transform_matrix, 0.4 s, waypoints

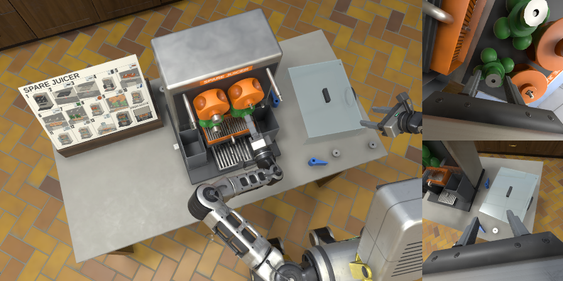R 480 -213 336, 54 36 -76, 56 -83 0, 60. L 567 185 283, 99 13 0, -3 25 97, 50. Base. Camera 133 408 1430, 32 -6 -95, -20 -98 0
right matrix: 0.632 0.560 0.535 0.480 0.428 -0.829 0.361 -0.213 0.646 0.001 -0.764 0.336; gripper: 0.060
left matrix: -0.129 -0.029 0.991 0.567 0.959 0.252 0.132 0.185 -0.254 0.967 -0.005 0.283; gripper: 0.050
base: 0.000 0.000 0.000

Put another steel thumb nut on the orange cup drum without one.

right matrix: 0.633 0.560 0.535 0.480 0.428 -0.829 0.361 -0.213 0.646 0.000 -0.764 0.336
left matrix: -0.122 -0.049 0.991 0.559 0.913 0.386 0.131 0.183 -0.389 0.921 -0.002 0.284
